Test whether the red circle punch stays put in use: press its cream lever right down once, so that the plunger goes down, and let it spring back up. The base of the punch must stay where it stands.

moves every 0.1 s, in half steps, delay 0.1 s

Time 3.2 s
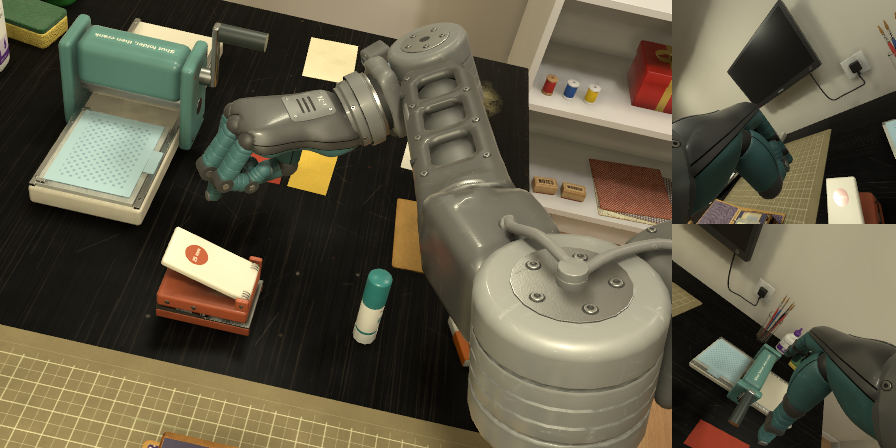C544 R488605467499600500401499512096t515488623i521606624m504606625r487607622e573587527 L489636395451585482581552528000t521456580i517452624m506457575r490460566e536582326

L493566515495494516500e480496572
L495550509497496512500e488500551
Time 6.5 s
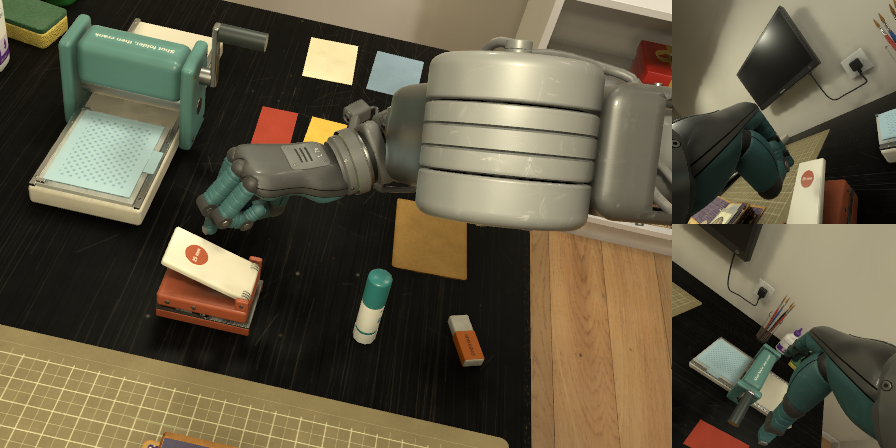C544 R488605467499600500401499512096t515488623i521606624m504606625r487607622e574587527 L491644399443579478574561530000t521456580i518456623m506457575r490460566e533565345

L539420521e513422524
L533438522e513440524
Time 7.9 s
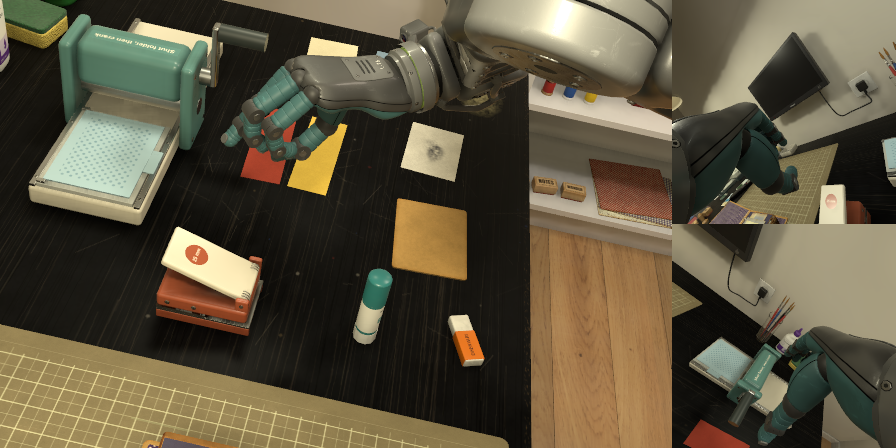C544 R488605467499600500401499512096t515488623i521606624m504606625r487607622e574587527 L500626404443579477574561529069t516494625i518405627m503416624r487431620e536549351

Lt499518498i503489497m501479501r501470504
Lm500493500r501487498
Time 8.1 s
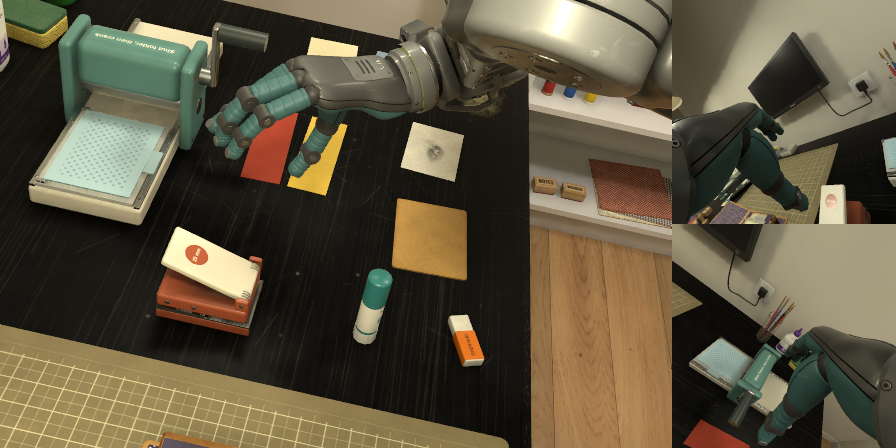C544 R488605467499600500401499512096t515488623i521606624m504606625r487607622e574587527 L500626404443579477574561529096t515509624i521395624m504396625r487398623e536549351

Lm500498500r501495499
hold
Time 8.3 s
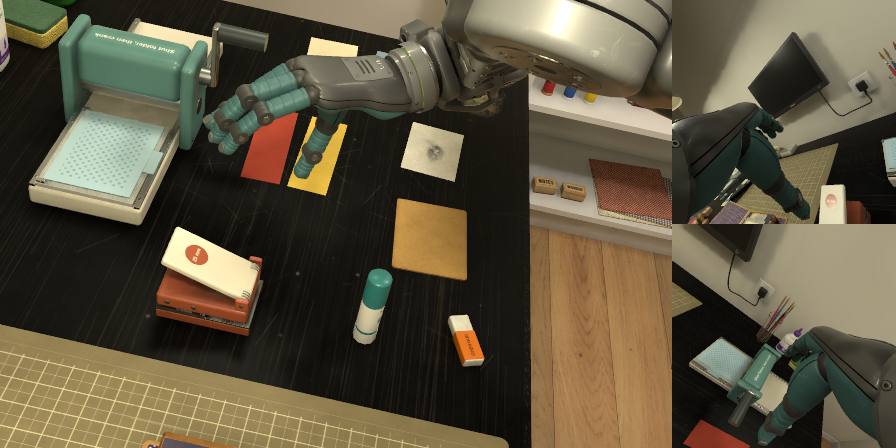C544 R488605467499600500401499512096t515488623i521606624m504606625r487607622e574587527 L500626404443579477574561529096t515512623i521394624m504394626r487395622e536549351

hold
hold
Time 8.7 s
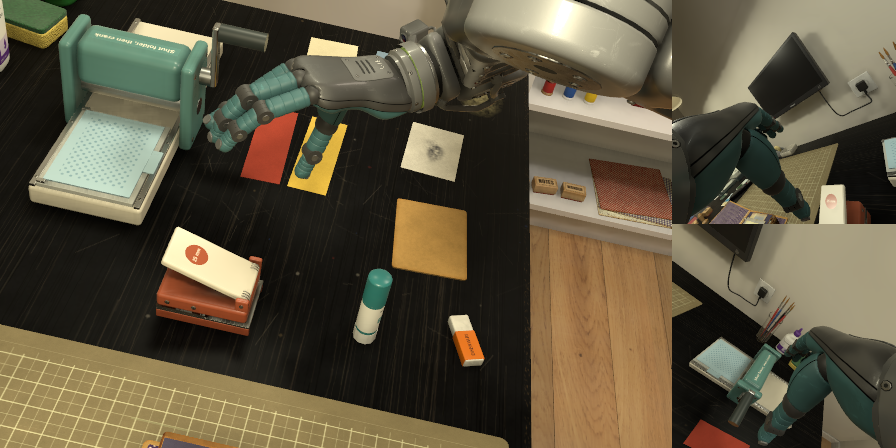C544 R488605467499600500401499512096t515488623i521606624m504606625r487607622e574587527 L500626404443579477574561529096t515512623i521394624m504394625r487393622e536549351

hold
hold
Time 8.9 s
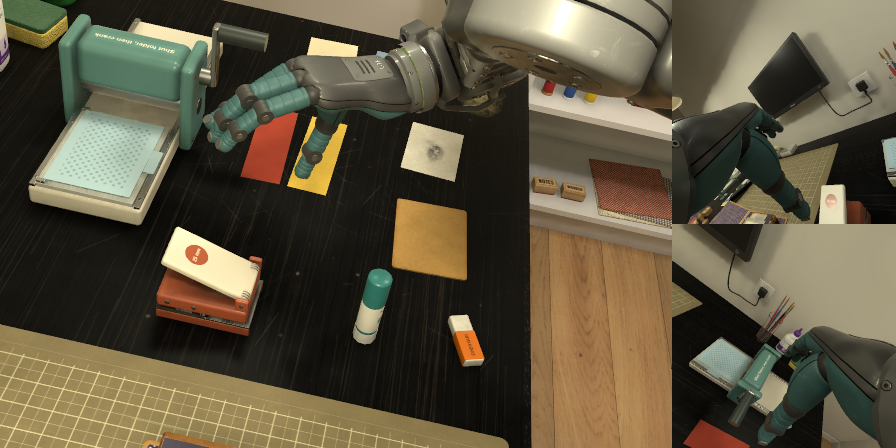C544 R488605467499600500401499512096t515488623i521606624m504606625r487607622e574587527 L500626404443579477574561529096t515512623i521394624m504394625r487393622e536549351

hold
hold
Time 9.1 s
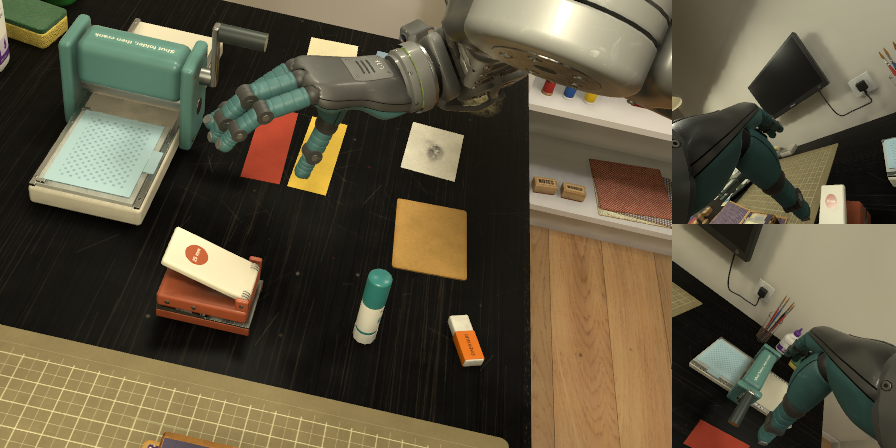C544 R488605467499600500401499512096t515488623i521606624m504606625r487607622e574587527 L500626404443579477574561529096t515512623i521394624m504394625r487393622e536549351

done
